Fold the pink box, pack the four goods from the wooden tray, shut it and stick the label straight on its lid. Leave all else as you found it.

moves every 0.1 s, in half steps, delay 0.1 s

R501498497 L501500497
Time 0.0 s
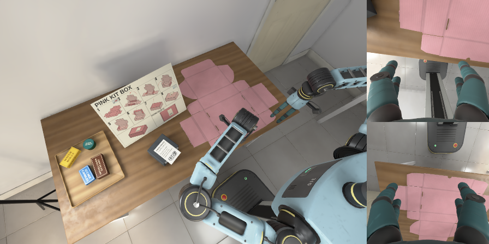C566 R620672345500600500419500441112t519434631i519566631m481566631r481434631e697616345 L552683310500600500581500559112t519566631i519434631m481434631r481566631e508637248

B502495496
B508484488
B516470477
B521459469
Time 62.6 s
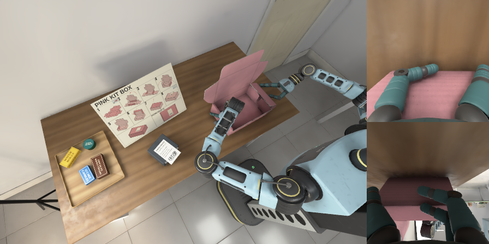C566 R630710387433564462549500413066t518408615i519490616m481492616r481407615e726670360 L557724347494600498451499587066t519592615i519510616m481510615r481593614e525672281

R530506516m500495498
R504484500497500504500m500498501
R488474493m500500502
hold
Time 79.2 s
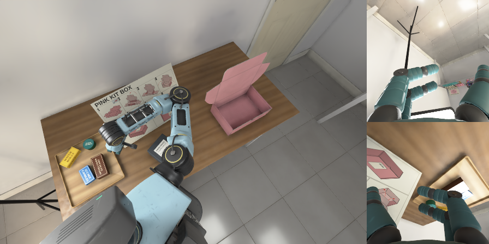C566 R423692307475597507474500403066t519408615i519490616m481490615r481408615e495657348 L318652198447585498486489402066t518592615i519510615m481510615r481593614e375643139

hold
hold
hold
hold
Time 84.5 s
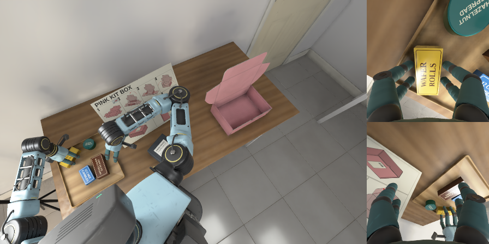C566 R422693307475597507474500403112t519434631i519566631m481566631r481434631e495656348 L353719299499600500593501462055t519536631i519464631m481464631r481535631e373660224

Lt500501500
hold
Lt500495500i500505500m500505500r500495500
hold
Li500505500m500505500r500495500
Lt500495500i500505500m500505500r500495500
Lt500495500i500505500m500505500r500495500
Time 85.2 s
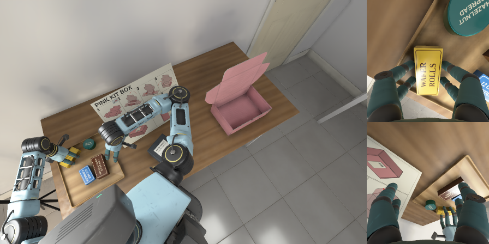C566 R422693307475597507474500403112t519434631i519566631m481566631r481434631e495656348 L353719299499600500593501462047t519531631i519468631m481468631r481532631e373660224

Lt500495500i500505500m500505500r500495500
Lt500501500i500501500m500505500r500495500
Lt500498499i500503499m500503499r500497499
Lt500495499i500509498m500508498r500492498
Lt500491498i500514497m500513497r500487497
Lt500491498i500514497m500514497r500486497
hold
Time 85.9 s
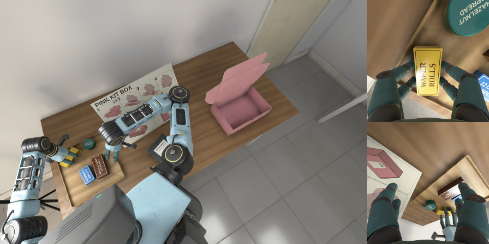C566 R422693307475597507474500403112t519434631i519566631m481566631r481434631e495656348 L353719299499600500593501462040t519528631i519472631m481472631r481528631e373660224

L501492497
L501484497
L501472497
L501456497
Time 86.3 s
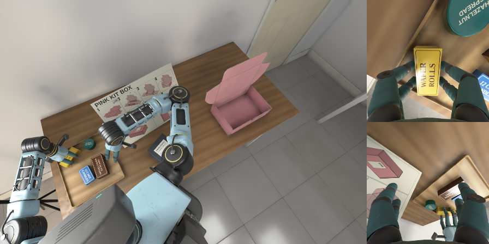C566 R422693307475597507474500403112t519434631i519566631m481566631r481434631e495656348 L353718299499600500593501462038t519527630i519472631m481472631r481527631e373660224

L501444497
L501438497
L501448497
L500466496
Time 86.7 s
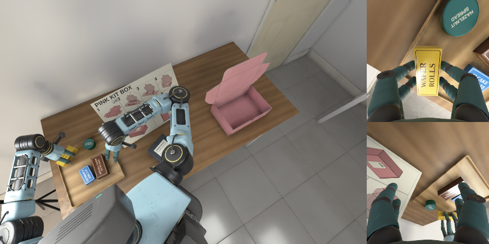C566 R422693307475597507474500403112t519434631i519566631m481566631r481434631e495656348 L353711299499600500593501462038t519527630i519472631m481472631r481527631e372657224

hold
hold
hold
hold
